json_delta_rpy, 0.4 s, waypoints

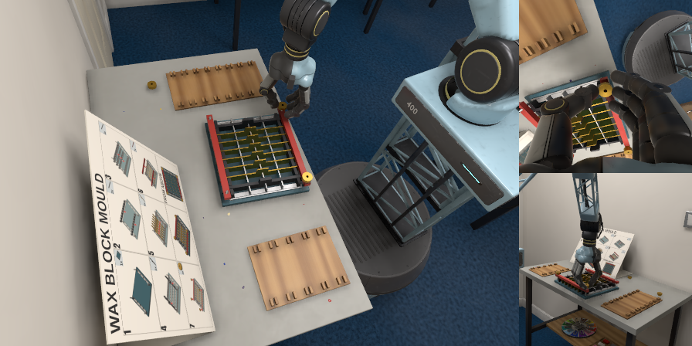R 395 -276 879, 0 1 -100, -83 56 0, 21, tips 0 -24 176, 30 17 177, 0 21 179, -30 17 177. Camera 836 243 1610, -32 -40 -86, -88 46 11

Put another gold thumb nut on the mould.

{"arm": {"position": {"x": 0.1, "y": -0.1, "z": -4.1}, "grip": 0.04, "thumb": {"thumb_x": 0.0, "thumb_y": 4.0, "thumb_z": -1.0}, "index": {"index_x": 0.0, "index_y": -0.1, "index_z": -0.1}, "middle": {"middle_x": 0.0, "middle_y": -7.2, "middle_z": -2.3}, "ring": {"ring_x": 0.0, "ring_y": -1.0, "ring_z": 0.0}}}
